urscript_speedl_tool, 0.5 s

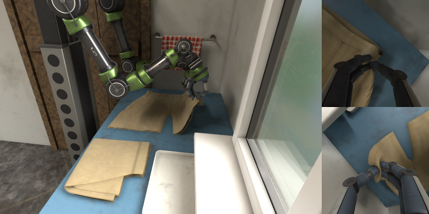R 183 399 824, 8 100 -1, -84 8 54, 0, tips 0 0 143, 12 17 145, -12 15 146. L 202 511 1212, 3 97 25, 91 -13 38, 0, tips 0 -3 141, 12 -16 144, -12 -14 146. Base. Camera 597, 1 48 88, 100 -2 0

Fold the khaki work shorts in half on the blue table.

speedl(in_tool([0.014, 0.031, -0.025, 0.02, -0.01, -0.10]), a=5) # right
rq_move(255) # right
set_thumb([0.000, 0.000, 0.000]) # right
set_index([0.000, 0.000, 0.000]) # right
set_middle([0.000, 0.000, 0.000]) # right
speedl(in_tool([0.006, -0.010, -0.011, -0.04, 0.04, 0.03]), a=5) # left
rq_move(255) # left
set_thumb([0.000, 0.000, 0.000]) # left
set_index([0.000, 0.000, 0.000]) # left
set_middle([0.000, 0.000, 0.000]) # left
set_base([0.000, 0.000, 0.000])
